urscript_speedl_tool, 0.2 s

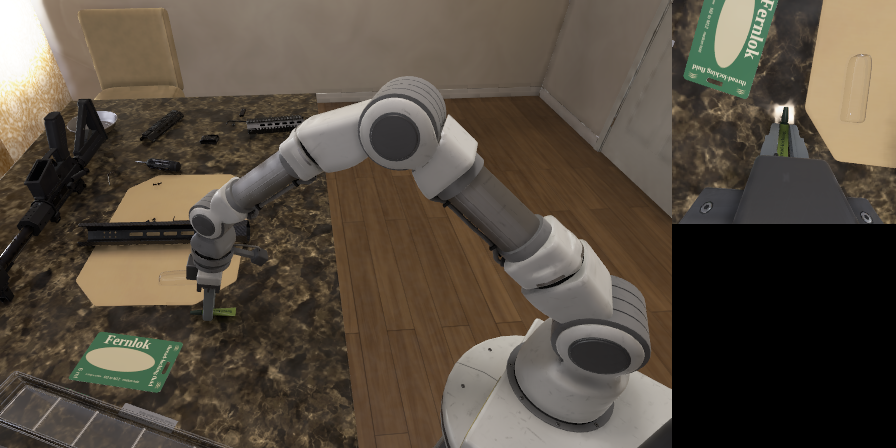R -244 665 515, -23 97 -2, -9 0 100, 14. Camera 1594, 0 65 76, 100 0 0

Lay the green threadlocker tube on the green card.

speedl(in_tool([0.097, -0.037, -0.101, -0.04, -0.01, 0.17]), a=5)
rq_move(220)
